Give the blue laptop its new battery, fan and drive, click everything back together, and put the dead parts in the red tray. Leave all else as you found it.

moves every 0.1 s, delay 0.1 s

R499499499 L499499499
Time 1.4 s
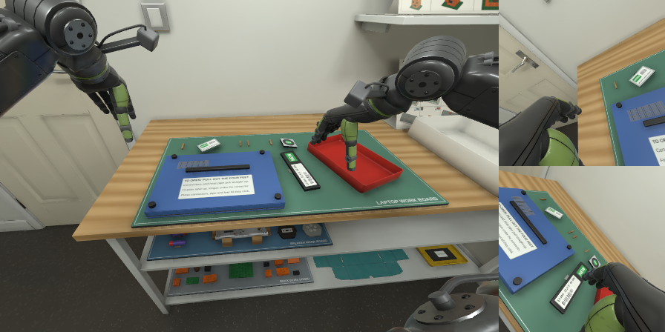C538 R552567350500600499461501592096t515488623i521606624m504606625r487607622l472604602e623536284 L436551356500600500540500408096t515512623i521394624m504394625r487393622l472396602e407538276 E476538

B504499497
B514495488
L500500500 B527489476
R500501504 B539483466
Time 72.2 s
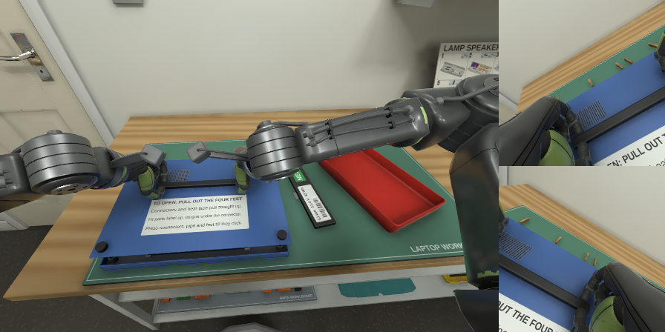C543 R498591333483598504494495600004t517532607i518559609m506545563r490542556l478542551e585536314 L454590331516598508507507400005t518467607i518441608m507455562r490458556l478458551e380557269 E493543

R499498535 L500499535e510498516
R499497539 L499498540
R499498540 L499497541
R499499541 L500499541
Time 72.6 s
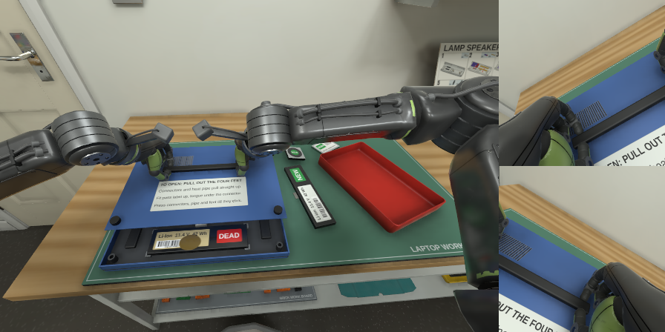C543 R497591348483598503493495600004t517532607i518559609m506545563r490542556l478542551e585537314 L454590345516598507507506400005t518467607i518441608m507455562r490458556l478458551e384557276 E493543

R499498542 L500499542
R498497542e489503504 L499498542
R498498541e485503505 L499498542
R499498541e485505505 L500498542
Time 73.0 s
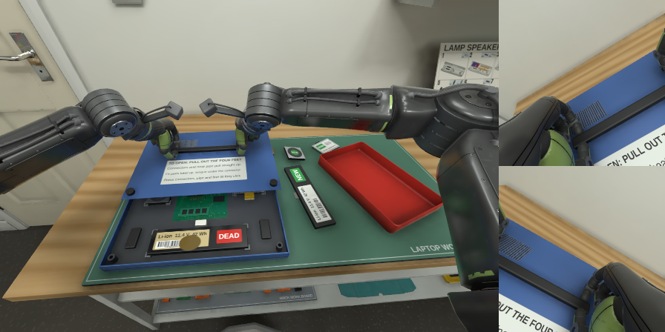C543 R497591367483599503493496600004t517532607i518559609m506545563r490542556l478542551e581540316 L453590364516598507507506400005t518467607i518441608m507455562r490458556l478458551e391557284 E493543

R499498541500500501500e482507506 L500498542
R498498541e478507506 L500498542
R498500540500500500500e476508505 L500500540
R498507533499500500500e475510505 L500507533499500500500
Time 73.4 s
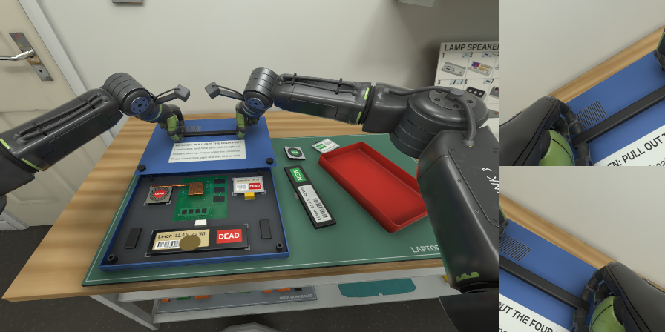C543 R496591385483598503493496600004t517532607i518559609m506545563r490542556l478542551e573542318 L452590383516598506507505400005t518467607i518441608m507455562r490458556l478458551e402557293 E493543

R499515523497500500500 L500514524496500500500
R499521512495500500500 L501520513495499500500
R499520504495500500500 L501521504496499500500
R499517500496500500500 L501518500497500500500
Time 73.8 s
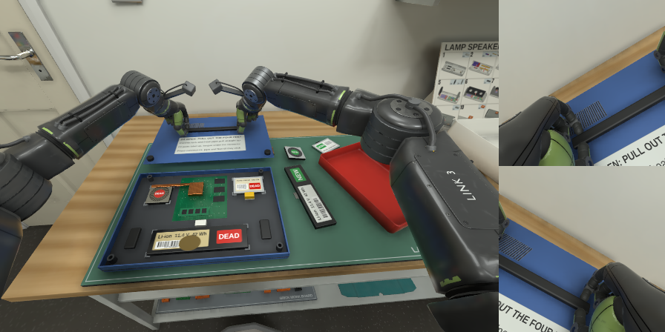C543 R496598396483599497493501600004t517532607i518559609m506545563r490542556l478542551e564547320 L452596394517599501507500400005t518467607i518441608m507455562r490458556l478458551e413558300 E493543

R499513498 L501513499498500500500
R500509498499500500500 L501509499499500500500
R501506499 L502506499
R500503499 L502502499
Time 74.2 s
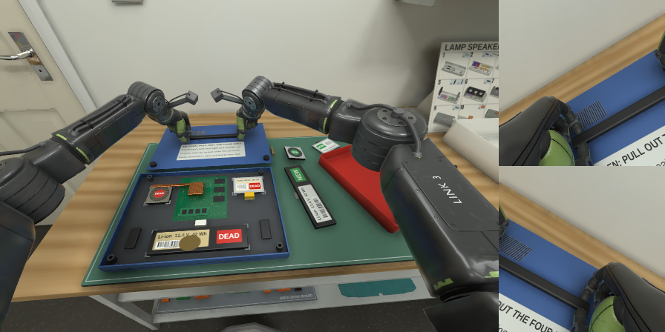C543 R496605396483598493493506600004t518532607i518559609m506545563r490542556l478542551e562551320 L452603394517599497507496400005t517467607i518441608m507455562r490458556l478458551e415561300 E493543

hold
R500498498
hold
hold
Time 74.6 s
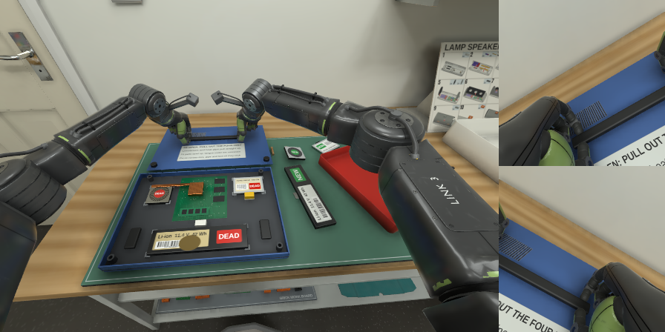C543 R496606396483598493493506600004t517532607i518559609m506545563r490542556l478542551e561552320 L452604394517599497507496400005t517467606i518441608m507455562r490458556l478458551e415562300 E493543

R500499499 L501500499
L501501499
hold
hold
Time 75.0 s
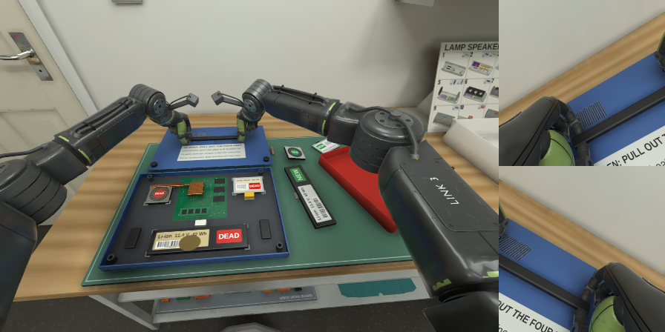C543 R496606396483598493493506600004t517532607i518559609m506545563r490542556l478542551e561552321 L452604394517599497507496400005t517467606i518441608m507455562r490458556l478458551e415562301 E493543

hold
hold
hold
L500498499
hold
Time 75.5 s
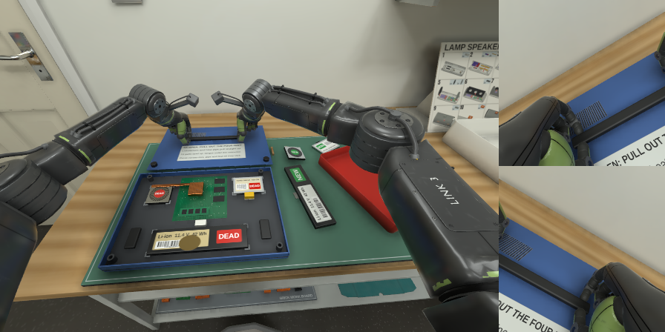C543 R496606397483598493493506600004t517532607i518559609m506545563r490542556l478542551e561552321 L452604394517599498507496400005t517467606i518441608m507455562r490458556l478458551e415562301 E493543

hold
R500499498
hold
hold
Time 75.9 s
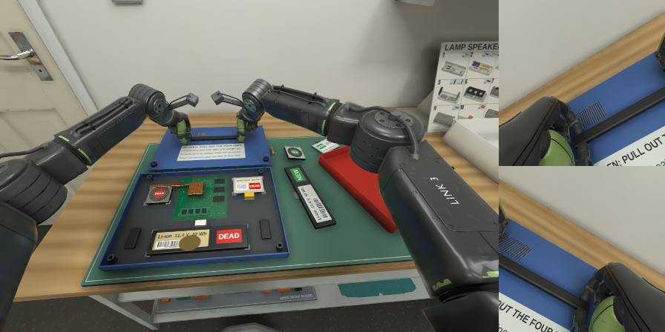C543 R496606396483598493493506600004t518532607i518559609m506545563r490542556l478542551e561552320 L452604394517599497507496400005t517467606i518441608m507455562r490458556l478458551e415562301 E493543

hold
hold
Rt501510494i502489494r500501500 Lt501490494i502510495
Rt501504498i501496498 Lt501496498i501504498
Rt500499500i500501500r500499500 Lt500501500i500499500
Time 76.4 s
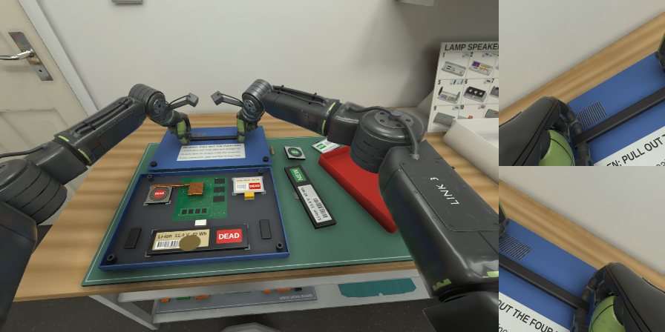C543 R496606396483598493493506600004t518532607i518559609m506545563r490543556l478542551e561552321 L452604394517599497507496400005t518467606i519441608m507455562r490458556l478458551e415562301 E493543

Rt500497500i500503500r500499500 Lt500503501i499497500
Rt500494501i500505500 Lt500506500i499495500
Rt500490501i499510499m500499505r500499502l500499501 Lt500509500i499491499m500501505r500502503l500501501
Rt500495500i499507499m500500506r500499506l501498505 Lt499505499i499493499m500501506r500502506l501502505
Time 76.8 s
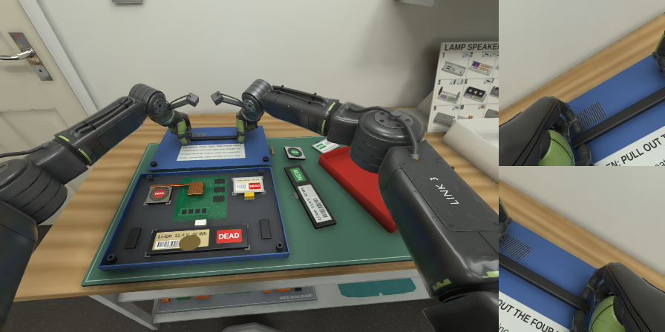C543 R496606396483598493493506600011t518528607i518563609m506545563r490542556l478541551e561552321 L452604394517599497507496400011t517472607i518436608m507455562r490458556l478458551e415562301 E493543

Rt499499499m500500506r500499505l501499504 Lt500501500i500496500m500500506r500501505l500502504
Rm500500506l500500504 Lt500499500m499500506r500500503l501501506
Rm500499505r500500502l500499504 Li500501500m499501505r500500502
Rr500500502l501499504 Lm500501504r500500502l501500504
